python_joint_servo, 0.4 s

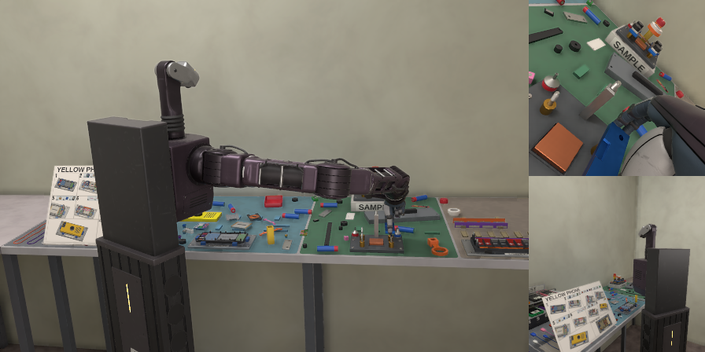R joints 80 77 -92 74 116 -48 -44, 498 -444 72, 0 0 -100, 88 48 0, 67, tips 13 0 105, 20 80 106, 5 80 105, -8 35 47, -19 35 42. Torso joints 612. Base. Camera -914 -1178 669, 73 64 -26, 65 -76 -5
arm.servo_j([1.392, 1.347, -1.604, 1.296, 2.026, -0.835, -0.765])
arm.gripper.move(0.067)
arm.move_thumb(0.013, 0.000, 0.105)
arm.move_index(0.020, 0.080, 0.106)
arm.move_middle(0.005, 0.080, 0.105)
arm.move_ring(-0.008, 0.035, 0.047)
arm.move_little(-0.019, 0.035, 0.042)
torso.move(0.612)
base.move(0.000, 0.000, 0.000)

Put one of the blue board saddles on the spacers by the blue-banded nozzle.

arm.servo_j([1.374, 1.327, -1.601, 1.261, 2.054, -0.844, -0.791])
arm.gripper.move(0.053)
arm.move_thumb(0.014, 0.022, 0.105)
arm.move_index(0.020, 0.069, 0.107)
arm.move_middle(0.005, 0.068, 0.104)
arm.move_little(-0.018, 0.035, 0.042)
